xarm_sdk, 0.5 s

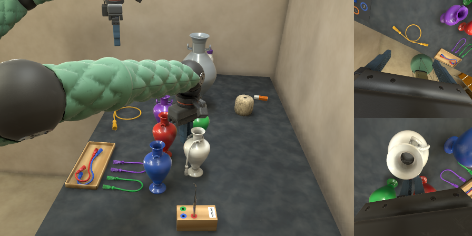R 883 21 900, 0 0 -100, -85 -52 0, 9. L 689 373 1118, 0 0 -100, 0 -100 0, 110. Camera 709 -788 1448, 15 85 -50, 99 -16 3
right.set_servo_cartesian([882.9, 20.9, 899.5, 180.0, 0.0, -58.6])
right.set_gripper_position(69)
left.set_servo_cartesian([688.8, 373.3, 1118.2, 180.0, 0.1, 0.1])
left.set_gripper_position(850)

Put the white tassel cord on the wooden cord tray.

right.set_servo_cartesian([895.0, 20.8, 923.7, 180.0, 0.0, -58.6])
right.set_gripper_position(0)
left.set_servo_cartesian([688.9, 373.4, 1118.2, 180.0, 0.1, 0.1])
